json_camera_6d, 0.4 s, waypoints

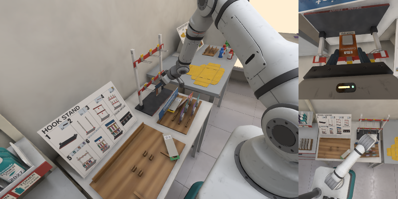R 70 -104 947, -50 34 79, -57 56 -60, 59. Base. Camera 1415, -8 -76 -64
{"arm": {"position": [0.070, -0.104, 0.947], "rotation": [0.651, 0.754, 0.088, -0.569, 0.561, -0.602], "gripper": 0.059}, "base": [0.000, 0.000, 0.000]}

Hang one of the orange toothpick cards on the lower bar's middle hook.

{"arm": {"position": [0.053, -0.110, 0.958], "rotation": [0.650, 0.755, 0.088, -0.569, 0.561, -0.601], "gripper": 0.057}, "base": [0.000, 0.000, 0.000]}
